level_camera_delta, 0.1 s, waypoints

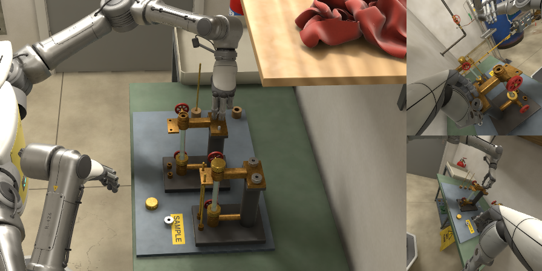R -219 1175 1027, 0 100 0, 70 0 71, 104, tips 9 -10 133, 25 112 135, 7 113 135, -11 113 131. L 104 1216 1410, 0 100 0, -2 0 100, 33, tips 15 -26 134, 25 -76 135, 7 -75 136, -11 -45 68. Base. Camera 1472, 3 68 73, 100 -5 0

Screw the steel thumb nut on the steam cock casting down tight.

R500500500500502500500t500500500i500500500 L500495500500475500501t500500500i500500500m500500500r500502503 B500501500
